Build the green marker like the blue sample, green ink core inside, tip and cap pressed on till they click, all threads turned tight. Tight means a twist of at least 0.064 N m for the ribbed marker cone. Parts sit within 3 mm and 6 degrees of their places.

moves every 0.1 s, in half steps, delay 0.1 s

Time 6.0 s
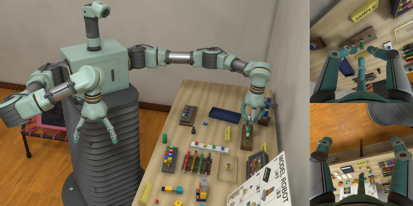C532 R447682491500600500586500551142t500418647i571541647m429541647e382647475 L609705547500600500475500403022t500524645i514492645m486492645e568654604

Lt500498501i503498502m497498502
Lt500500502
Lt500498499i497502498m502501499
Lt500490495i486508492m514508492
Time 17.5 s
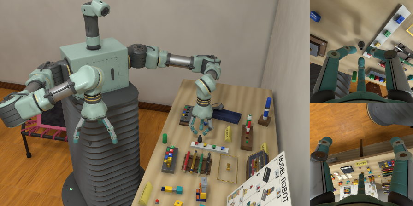C532 R447682491500600500586500551142t500418647i571541647m429541647e382646475 L554720548500600500571500430028t500522646i519489646m481489647e569669616

L499536502
L499540502498500499500
L497540501
L497536501
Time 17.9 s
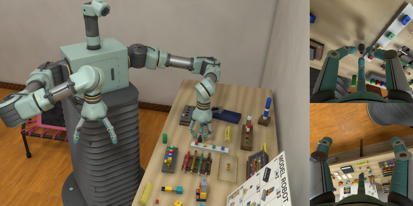C532 R447682491500600500586500551142t500418647i571541647m429541647e382646475 L554726548500600500571500430028t500522646i519489646m481489647e569671617

L497524501
L497512501
hold
hold
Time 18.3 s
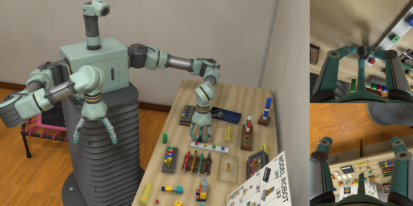C532 R447682491500600500586500551142t500418647i571541647m429541647e382646475 L554730548500600500572500430028t500522646i519489646m481489647e568674617

hold
hold
hold
L500498500
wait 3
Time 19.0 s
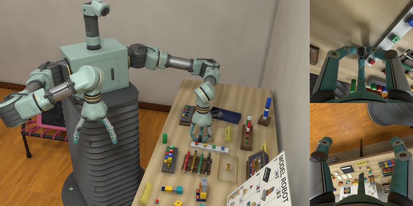C532 R447682491500600500586500551142t500418647i571541647m429541647e382646475 L554730548500600500572500430028t500522646i519489646m481489647e568674617

Lt500497500i497502500m504502500
Lt500496500i496503500m505503500
hold
Lt500496501i496502500m505503500
Lt500496501i496502500m505503500
